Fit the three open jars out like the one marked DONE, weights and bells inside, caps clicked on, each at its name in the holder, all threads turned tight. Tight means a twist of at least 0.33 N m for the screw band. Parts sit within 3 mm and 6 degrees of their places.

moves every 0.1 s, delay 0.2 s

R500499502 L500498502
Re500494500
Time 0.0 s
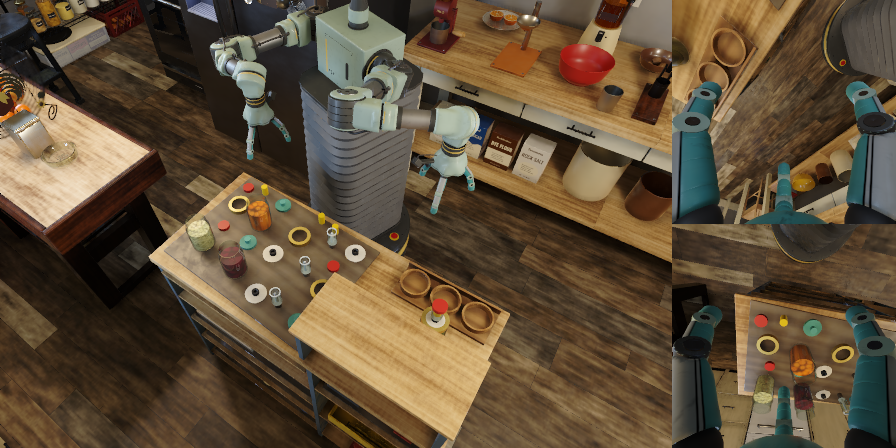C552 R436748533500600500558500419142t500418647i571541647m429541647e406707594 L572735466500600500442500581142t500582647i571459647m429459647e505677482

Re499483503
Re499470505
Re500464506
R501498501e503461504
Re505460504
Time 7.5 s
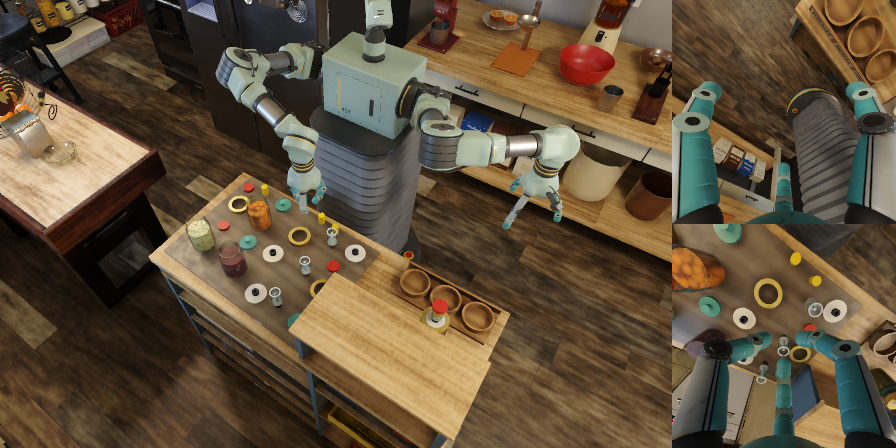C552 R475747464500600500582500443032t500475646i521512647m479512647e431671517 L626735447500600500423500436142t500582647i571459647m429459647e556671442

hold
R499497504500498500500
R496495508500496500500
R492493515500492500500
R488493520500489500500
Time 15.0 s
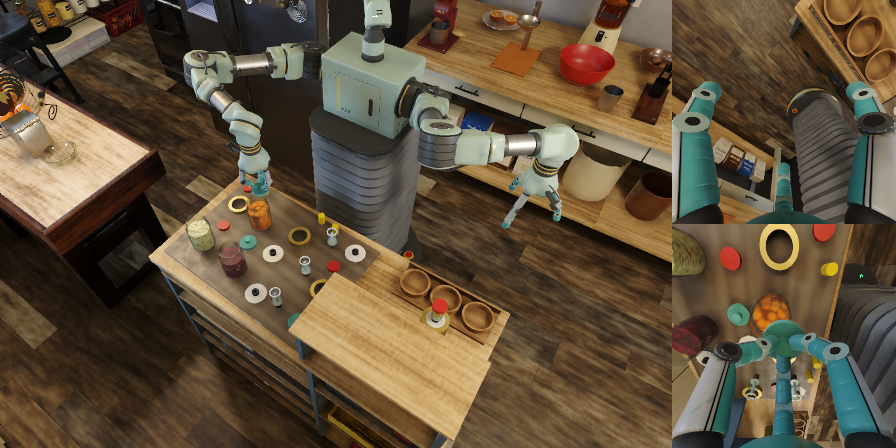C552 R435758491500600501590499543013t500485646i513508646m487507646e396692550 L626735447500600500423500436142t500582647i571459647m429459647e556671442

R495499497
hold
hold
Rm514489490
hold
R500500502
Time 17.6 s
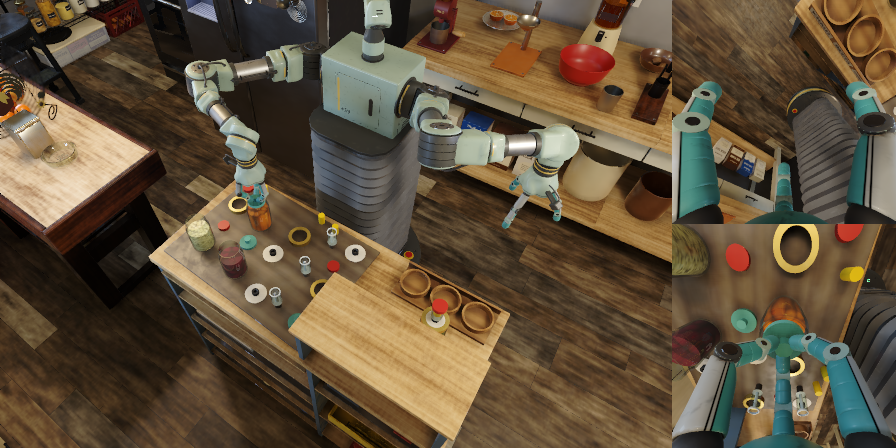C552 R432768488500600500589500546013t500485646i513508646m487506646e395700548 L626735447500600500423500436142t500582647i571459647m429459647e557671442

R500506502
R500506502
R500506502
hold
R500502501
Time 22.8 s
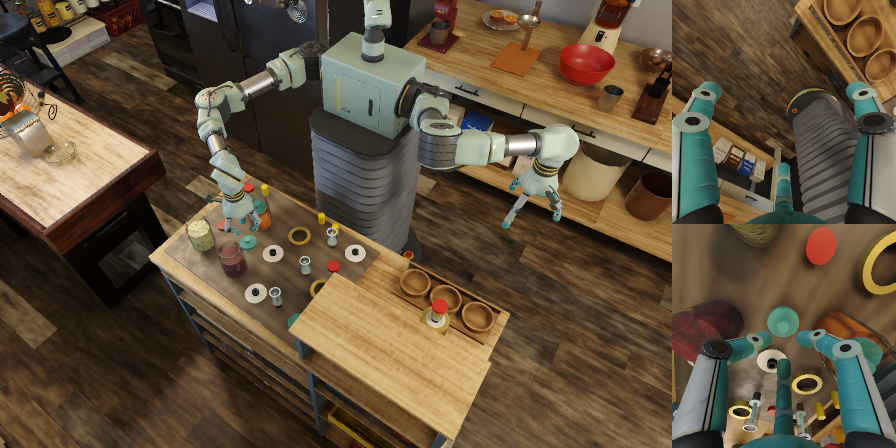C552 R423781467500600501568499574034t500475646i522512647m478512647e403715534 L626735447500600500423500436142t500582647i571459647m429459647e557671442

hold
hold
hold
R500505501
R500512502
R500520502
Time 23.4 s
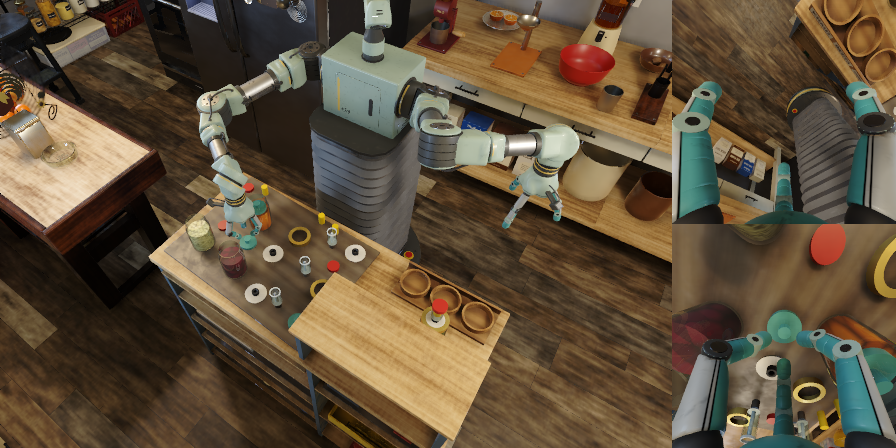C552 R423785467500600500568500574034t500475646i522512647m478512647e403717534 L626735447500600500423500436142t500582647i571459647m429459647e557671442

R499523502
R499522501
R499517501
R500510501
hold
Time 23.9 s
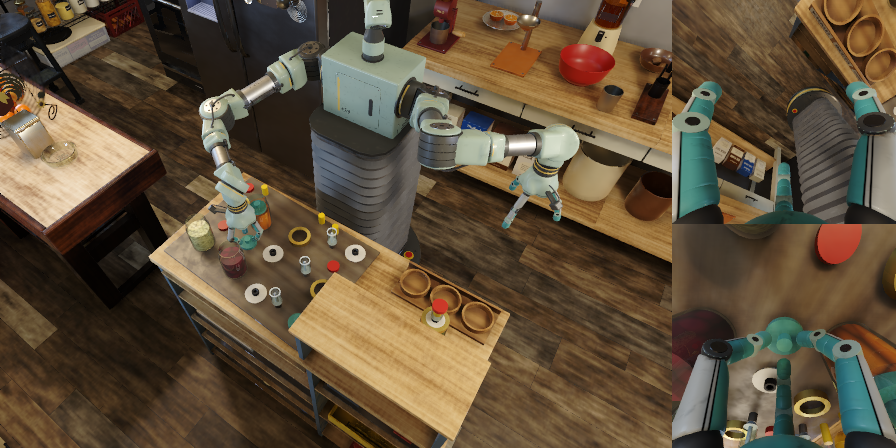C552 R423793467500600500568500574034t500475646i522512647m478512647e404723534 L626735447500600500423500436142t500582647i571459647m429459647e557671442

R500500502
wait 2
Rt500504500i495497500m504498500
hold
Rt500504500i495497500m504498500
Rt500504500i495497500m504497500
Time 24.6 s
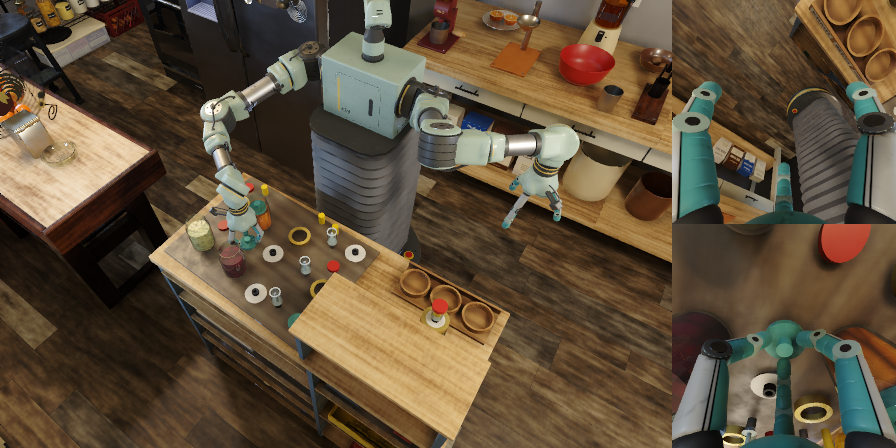C552 R423795467500600500568500574032t500476646i521512647m479512647e404725534 L626735447500600500423500436142t500582647i571459647m429459647e557671442

Rt500504500i495497500m504497500
Rt500504500i495497500m505497500
Rt500504501i497498500m505498500
Rt500504500i500500499m501500499
Rt500501499i495497498m504498498
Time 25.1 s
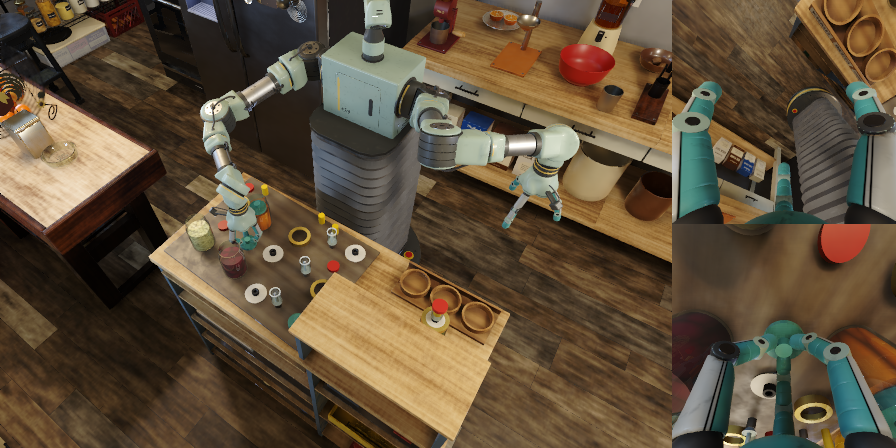C552 R423795467500600500568500574017t500483646i514508647m485508647e404725534 L626735447500600500423500436142t500582647i571459647m429459647e557671442

Rt500506496i489494494m510494494
Rt500510494i483490490m516491491
Rt500512494i482490489m518491490
R500495501m517491491
R500490501i483491490
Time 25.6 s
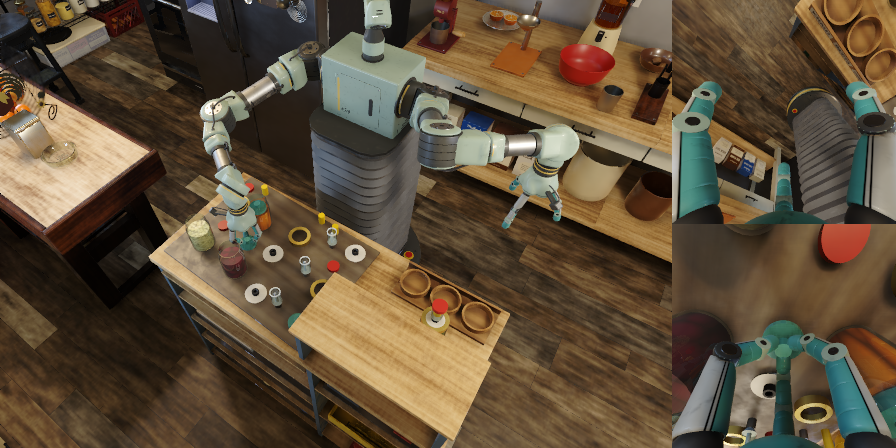C552 R423795467499600500568500574013t500485646i512507646m486507646e404725534 L626735447500600500423500436142t500582647i571459647m429459647e557671442

R500482501
R499474502
R497464502500502500500
R493455502500505499500
R487448502500509500500
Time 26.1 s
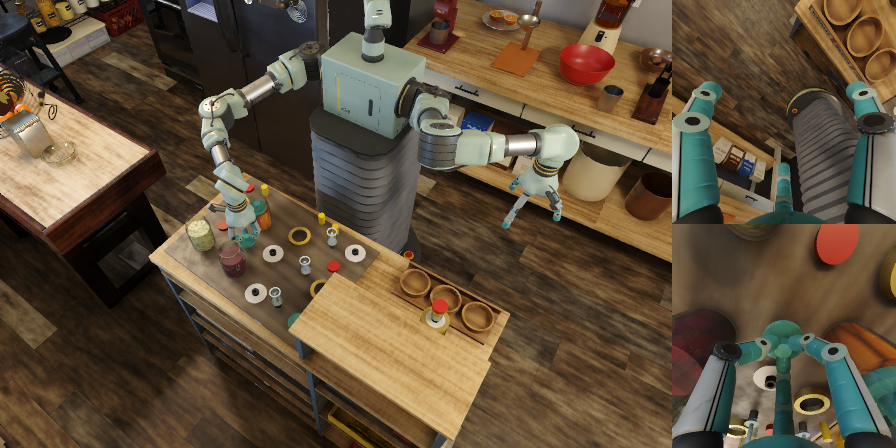C552 R423790467499600500568500574013t500485646i512507646m486507646e404722534 L626735447500600500423500436142t500582647i571459647m429459647e557671442

R481444502500513500500
R476447502500517500500
R471454502500520500500
R469465502500522500500
R468475502500522500500
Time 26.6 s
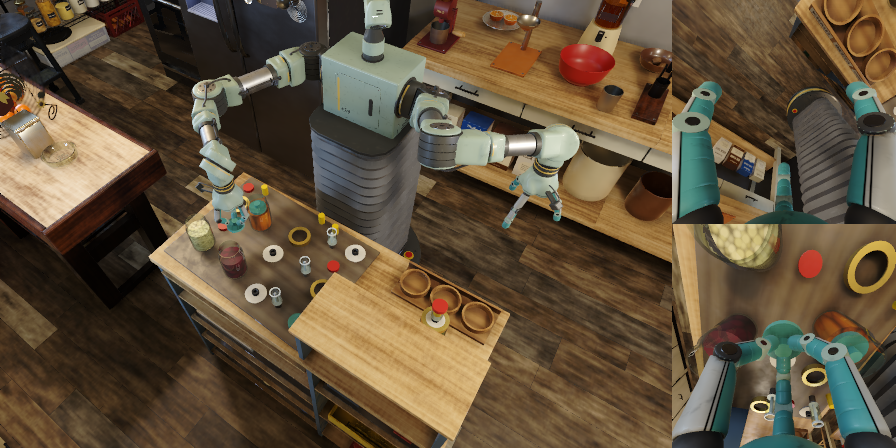C552 R416769467500600500579500562013t500485646i512507646m486507646e401708536 L626735447500600500423500436142t500582647i571459647m429459647e557671442

R468484503500522500500
R468492503500522500500
R468496503500523500500
R468498503500523500500
R469498503500522500500
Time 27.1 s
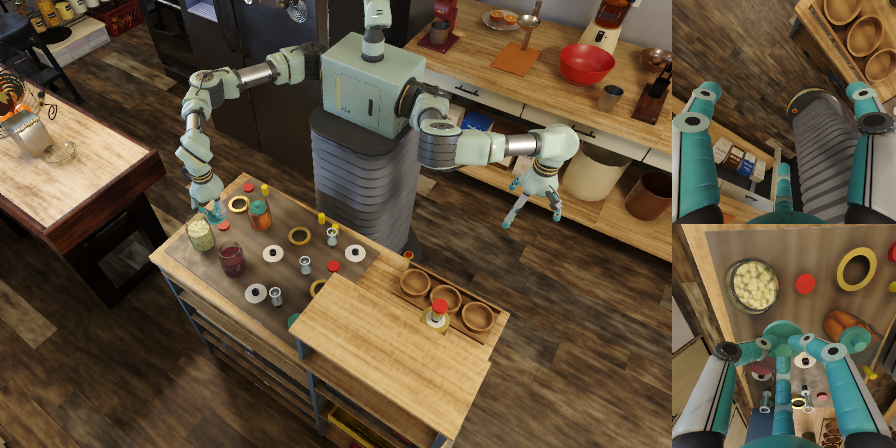C552 R403761467500600500594500534013t500485646i512507646m486507646e401701538 L626735447500600500423500436142t500582647i571459647m429459647e557671442

R470499502500521500500
R474499502500518501500
R478499502499516501500
R483499502499512501500
R488500502499509500500
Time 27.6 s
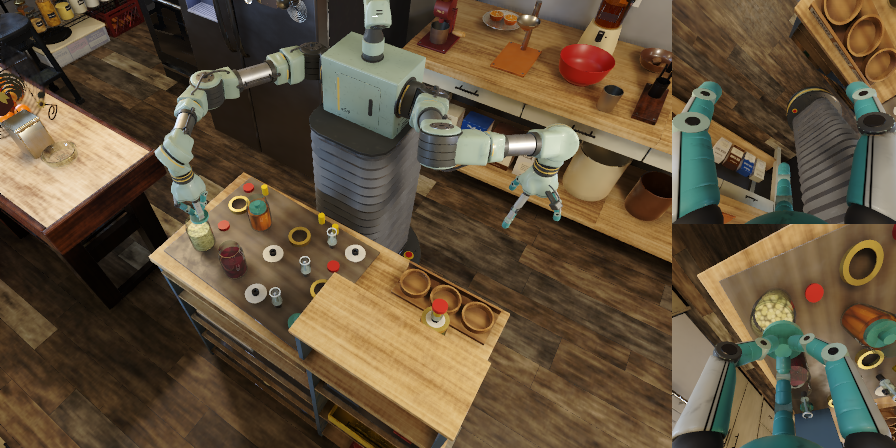C552 R390761468500600501600500504013t500485646i512507646m486507646e401701538 L626735447500600500423500436142t500582647i571459647m429459647e557671442

R493501502500505500500
R497501502
hold
hold
hold
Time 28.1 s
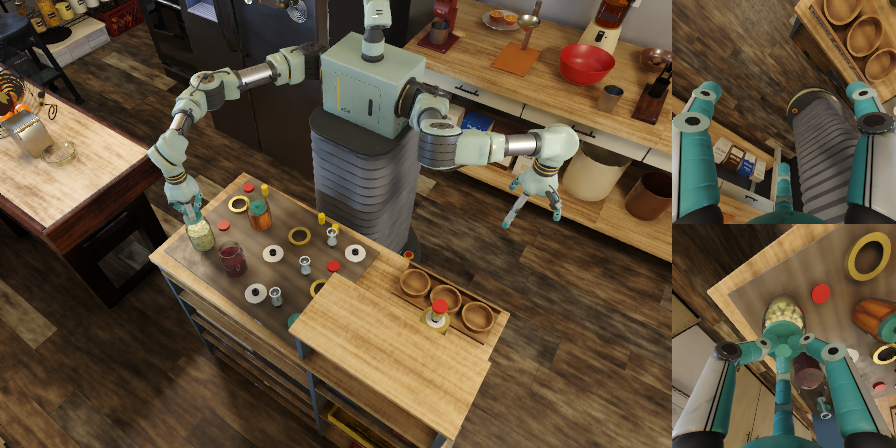C552 R386762468500600500600500493013t500485646i512507646m486507646e401701537 L626735447500600500423500436142t500582647i571459647m429459647e557671442

hold
R501501502
R501503503
R501505503
R501505503
R500505503
R500505502
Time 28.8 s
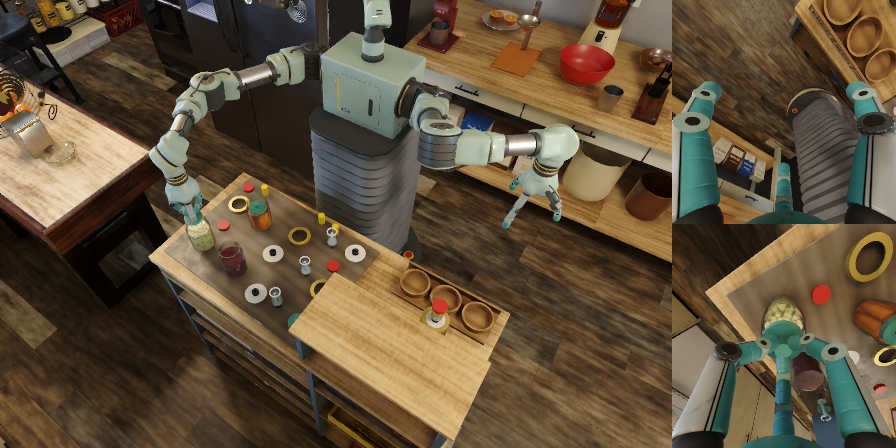C552 R386763468500600500600500494013t500485646i512507646m486507646e401702537 L626735447500600500423500436142t500582647i571459647m429459647e557671442

R500505502
R501506502
R501506502
R500506502
R500505502e503501495
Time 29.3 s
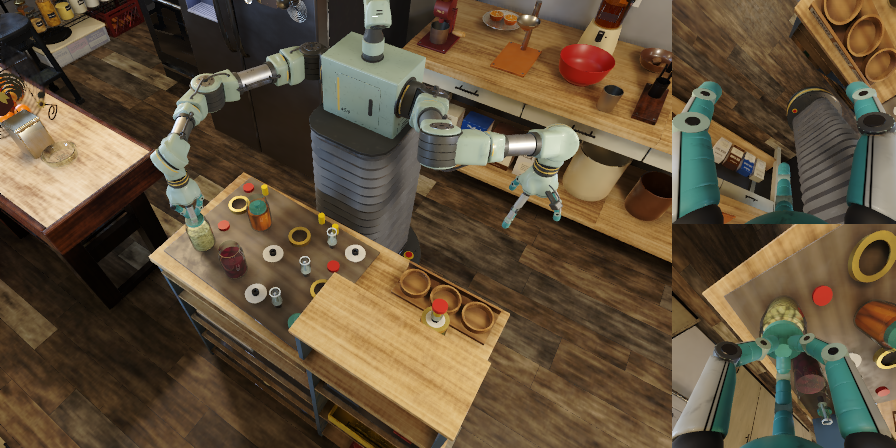C552 R386766468500600500600500494013t500485646i512507646m486507646e401704538 L626735447500600500423500436142t500582647i571459647m429459647e557671442

R500505502e502502495
R501505501
R501505501
R500507502
R500507502
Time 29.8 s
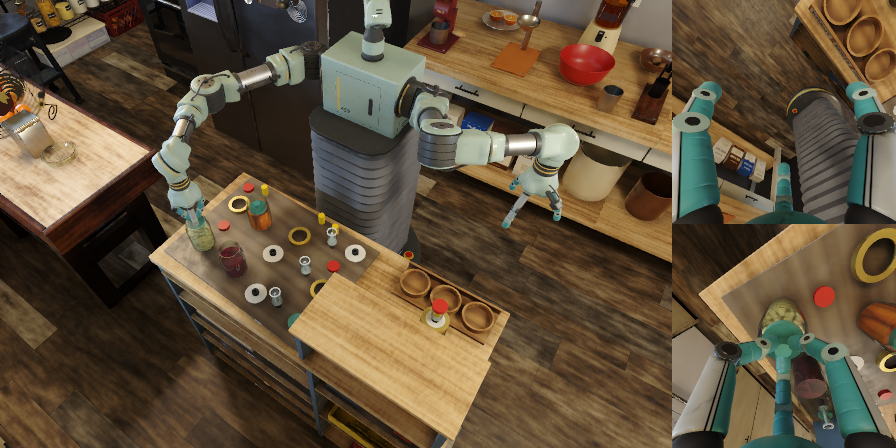C552 R386769468500600500600500494013t500485646i512507646m486507646e401705538 L626734447500600500423500436142t500582647i571459647m429459647e557671442

R500505502
R500505502
hold
hold
hold
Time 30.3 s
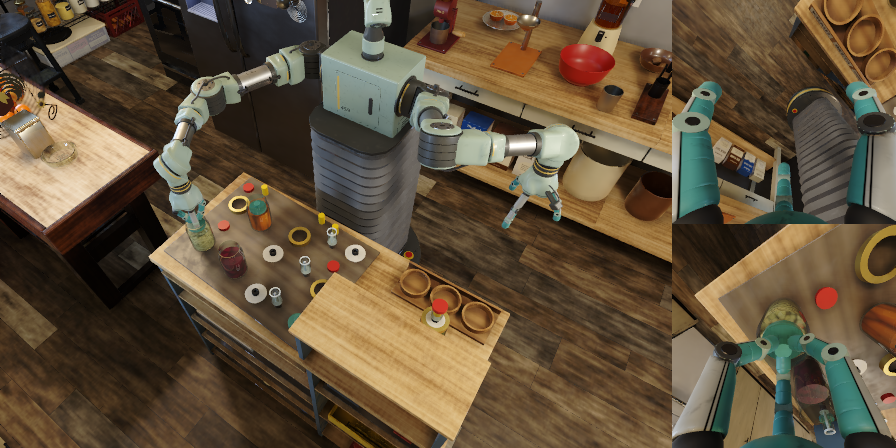C552 R386772468500600500600500494013t500485646i512507646m486507646e401707537 L626735447500600500423500436142t500582647i571459647m429459647e557671441

hold
Rt500506497i492496496m509496496
Rt500499500i499500500m501500500
Rt500498500i501501500m499501500
Rt500497500i502501500m498501500
Ri502501499m498501499
Rt500498500
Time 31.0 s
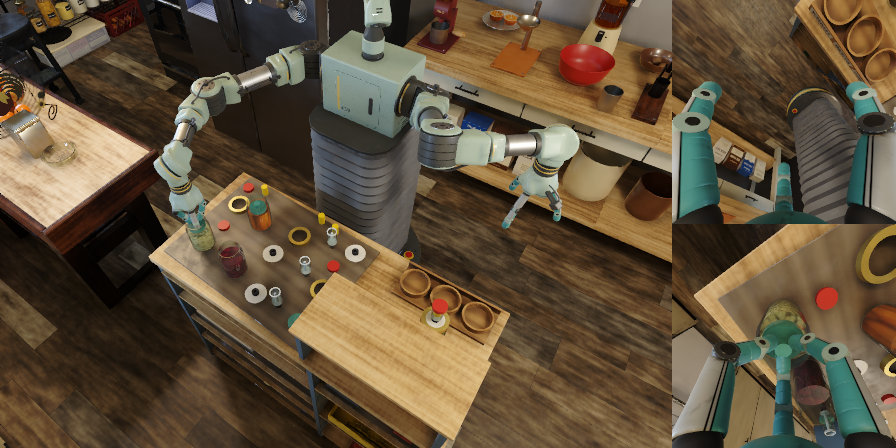C552 R386772468500600500600500494016t500483646i513507647m485508647e401707538 L626735447500600500423500436142t500582647i571459647m429459647e557671441

Rt500500499i502501500m498501500
Rt500501500
Rt500501500
hold
Ri502501501
hold
R501496502i503502501
R501493502
R501489502
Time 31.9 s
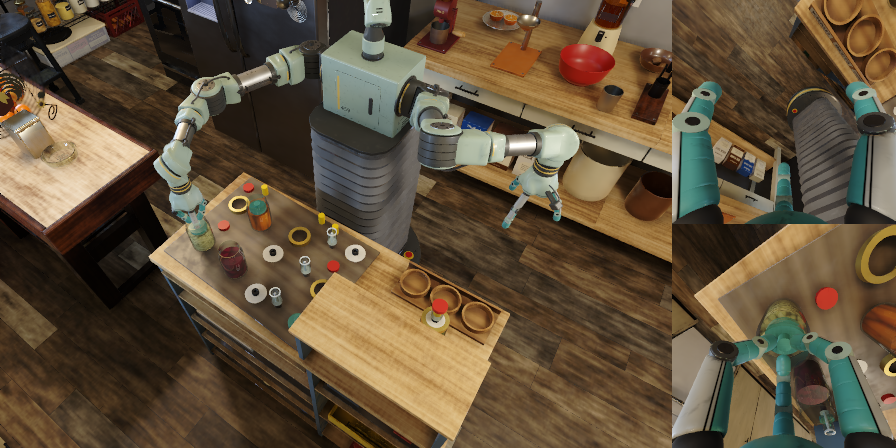C552 R386772468500600500600500494019t500482646i515508646m484509646e401707537 L626735447500600500423500436142t500582647i571459647m429459647e557671441

R500485502i502501500
R500486501t500499500
R500490501t500498501m500501500
hold
hold
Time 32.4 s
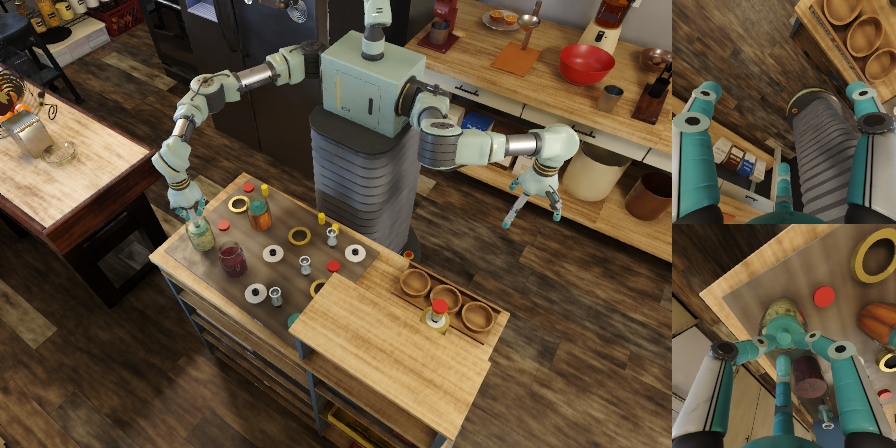C552 R386768468500600500600500494023t500481646i518510647m483509646e401705538 L626735447500600500423500436142t500582647i571459647m429459647e557671441

hold
R503496505t500496500i503502500m496502500
R507493510500498500500t500495500i504503500m495503500
R512491517500495500500
R518491524500492500500
R525493532500489500500t500499500
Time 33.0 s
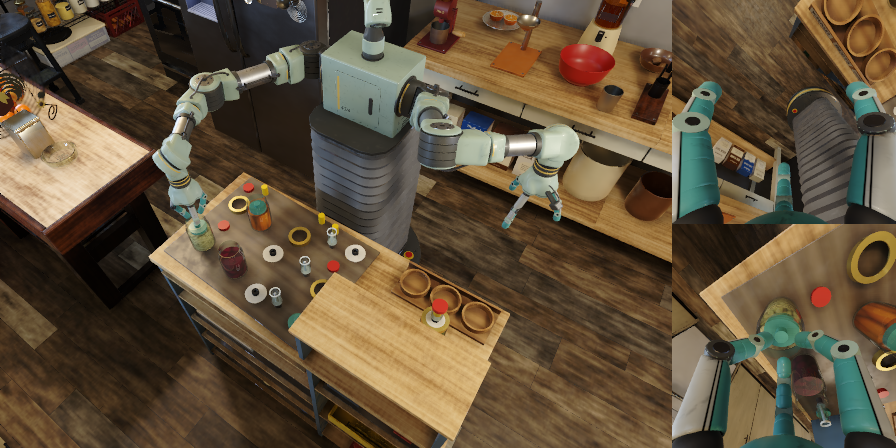C552 R387766469500600500600500495031t500476647i520512647m479512646e400704539 L626735447500600500423500436142t500582647i571459647m429459647e557671441

R531495539500487499500
R537497545500485499500e485492537
R540498549500484499500e486494540
R542499551500483500500
R542499551501483499500
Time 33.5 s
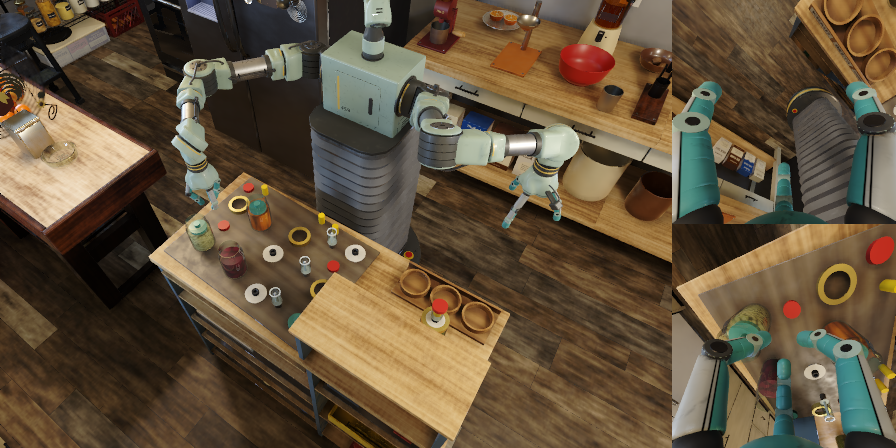C552 R399764483499600500599501512034t500475647i522513647m478513646e393701552 L626735447500600500423500436142t500582647i571459647m429459647e557671441

R542502551501483499500
R542506551501483499500
R541512551501483500500
R540517549501483500500
R536523544500485499500
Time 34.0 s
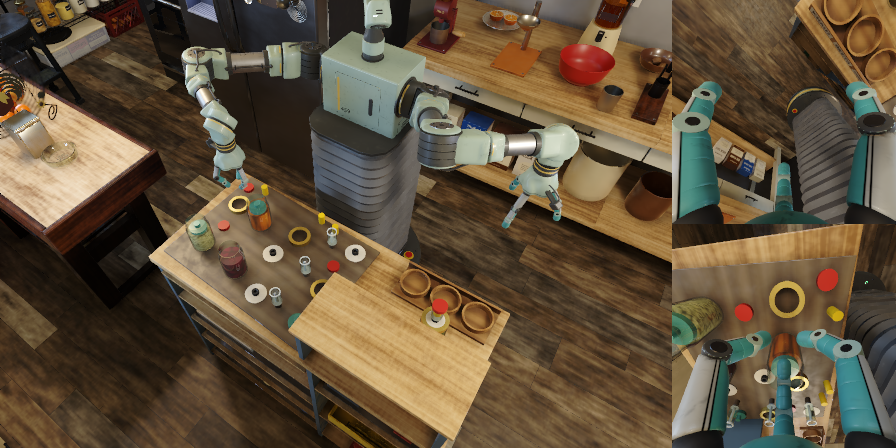C552 R416766504500600500593501536035t500475647i522513647m478513646e389700568 L626735447500600500423500436142t500582647i571459647m429459647e557671442

R532527539500487499500
R525529530500490499500
R518529522501492500500
R511525513
R506520507
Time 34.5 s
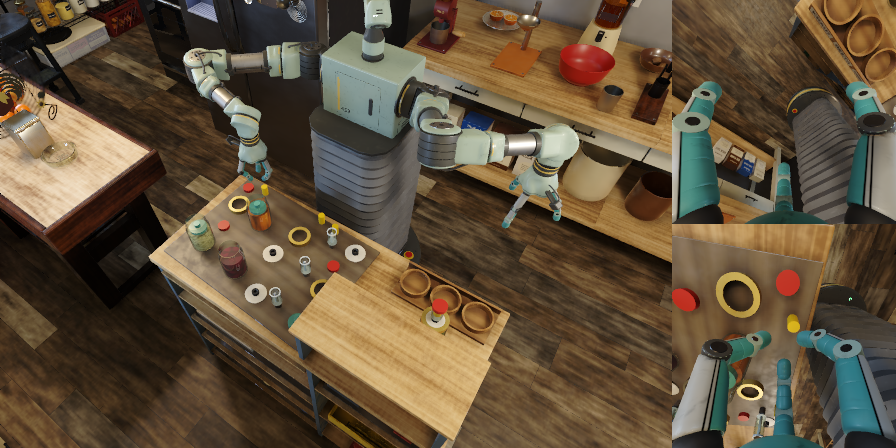C552 R430776521500600500585500553035t500475647i522513647m478513646e387706576 L626735447500600500423500436142t500582647i571459647m429459647e556671442

R503512504
R501505502
hold
R500499501
hold
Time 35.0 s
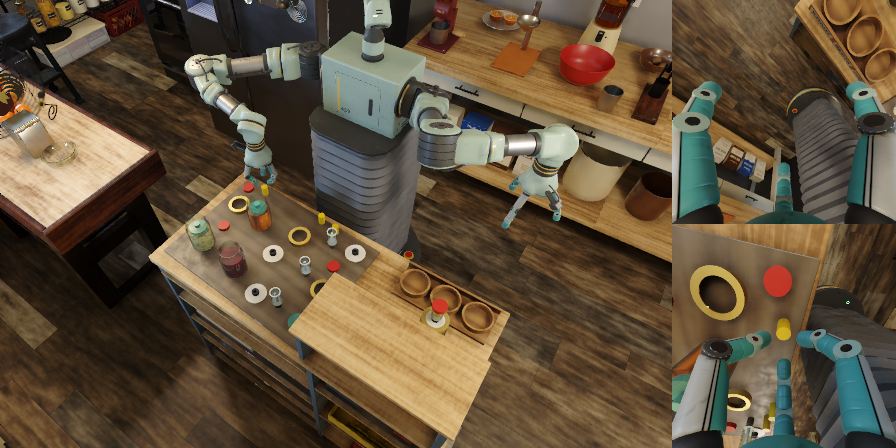C552 R432783523500600500583500556035t500475647i522513647m478513646e387712576 L625735447500600500423500436142t500582647i571459647m429459647e556671442

hold
R500505501
R500512501
R500520501
R500524501
R501523501
R501518501
